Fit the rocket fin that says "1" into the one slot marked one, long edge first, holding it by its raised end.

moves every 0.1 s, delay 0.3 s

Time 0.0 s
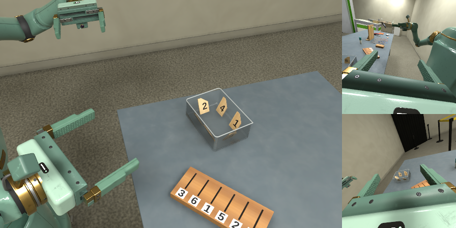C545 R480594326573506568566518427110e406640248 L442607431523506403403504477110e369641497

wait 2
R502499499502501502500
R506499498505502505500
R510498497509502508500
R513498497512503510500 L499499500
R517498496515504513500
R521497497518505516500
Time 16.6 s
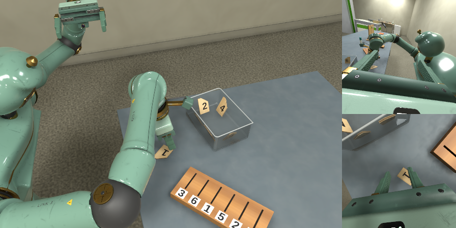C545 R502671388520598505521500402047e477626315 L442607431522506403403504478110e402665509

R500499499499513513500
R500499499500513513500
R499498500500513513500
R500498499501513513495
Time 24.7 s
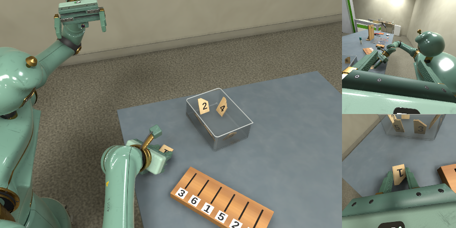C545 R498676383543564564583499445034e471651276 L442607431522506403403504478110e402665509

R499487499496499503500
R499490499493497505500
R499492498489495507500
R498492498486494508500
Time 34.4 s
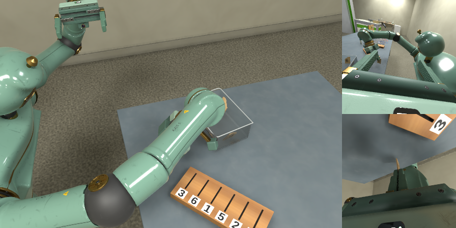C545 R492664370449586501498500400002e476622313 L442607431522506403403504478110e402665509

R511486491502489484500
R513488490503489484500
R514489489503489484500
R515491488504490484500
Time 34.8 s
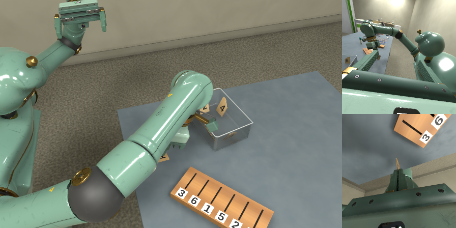C545 R496657367470595496513500401002e471614312 L442607431522506403403504478110e402665509

R515493488504490485500
R516495488505489485500
R517496488506489485500
R517497487506490485500
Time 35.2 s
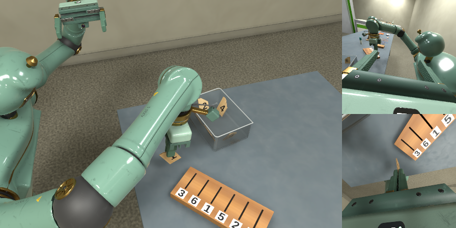C545 R503653362494600498529500404002e468611304 L442607431522506403403504478110e402665509

R517499487507490485500
R516501487507489485500
R516502487508489486500
R517502488509490486500
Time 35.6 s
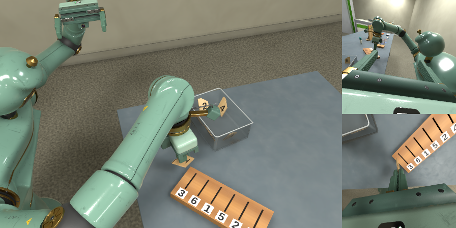C545 R510652357515599507543500410002e466612294 L442607431522506403403504478110e402665509

R516503488509490487500
R516505488510490487500
R515506488510489487500
R515507488511489488500
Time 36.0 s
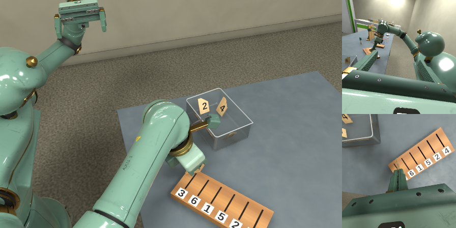C545 R519653351535591525559500419002e464621277 L442607431522506403403504478110e402665509

R514508489511490488500
R513510490512490488500
R511511491513489489500
R509512493512490491500
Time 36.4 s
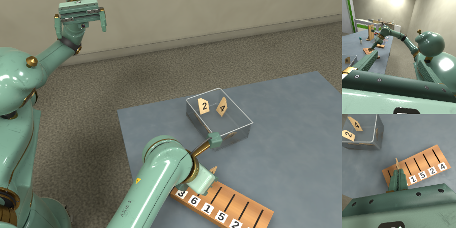C545 R525656347544578544571500429002e460632266 L442607431522506403403504478110e402665509

R506512495511491492500
R504511496508493493500
R503513497505496496500
R501510498
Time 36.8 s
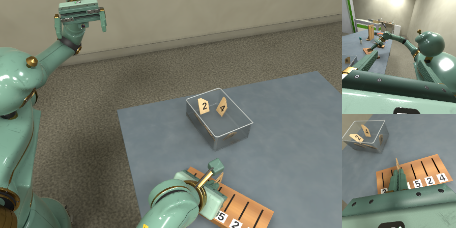C545 R529661344547564561579500439002e457641259 L442607431522507403403504478110e402665509

R500505499501500500500
hold
hold
hold
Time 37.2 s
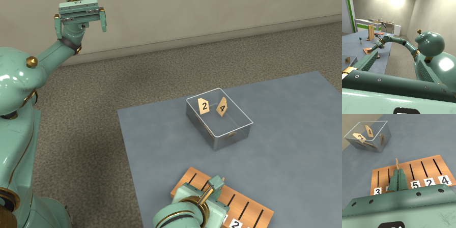C545 R531666343546558567582500443002e454647256 L442607431522506403403504478110e402665509

R499502500
R498505500
R498506500500500499500
R499505500
R500504500
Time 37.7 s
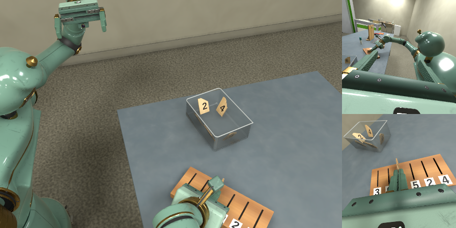C545 R531666343546558567582500443002e454647256 L442607431522506403403504478110e402665509

R500504500
R499504500
R499504500
R499504500
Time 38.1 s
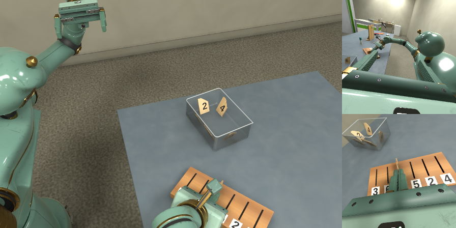C545 R530669343547557567582499443002e454649256 L442607431522506403403504478110e402665509

R499503500
hold
hold
R499502500499499501510
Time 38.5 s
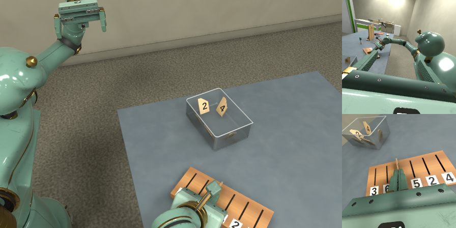C545 R530670343547557568582499443002e454649255 L442606431522506403403504478110e402665509

R499500500499499501522
hold
R499496499
R497492496
R494485491500500500505
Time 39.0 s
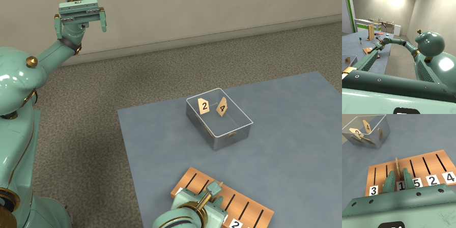C545 R530671343546558567583499444024e454649255 L442607431522506403403504478110e402666509

R490475487
R488466484500500500513
R487459483
R487457482500500500508
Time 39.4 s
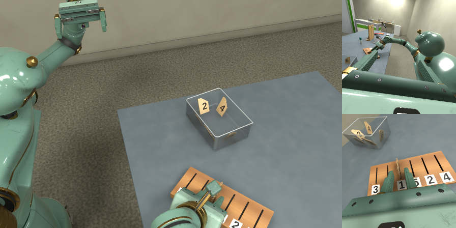C545 R529667341546558567583499444029e452648254 L442607431522506403403504478110e402665509

R489461484
R491469487
R494482493
hold
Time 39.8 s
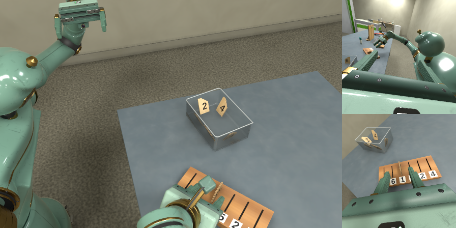C545 R524652334546557567583499444050e448645251 L442607431522506403403504478110e402665509

hold
R500500500
hold
hold
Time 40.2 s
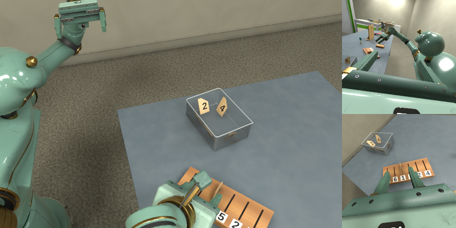C545 R521643330546558567583499444050e446643251 L442607431522506403403504478110e402665509

hold
hold
hold
hold
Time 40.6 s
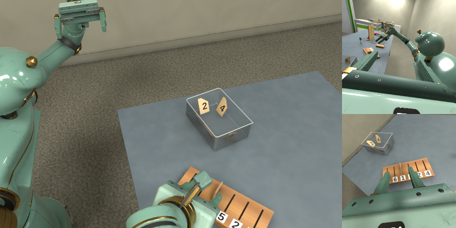C545 R522643330546558567583499444050e446643251 L442607431522506403403504478110e402665509

hold
hold
hold
hold
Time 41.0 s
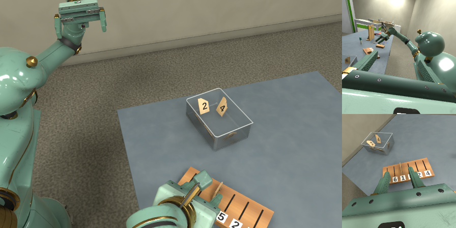C545 R522643330546558567583499444050e446643251 L442607431522506403403504478110e402665509

done
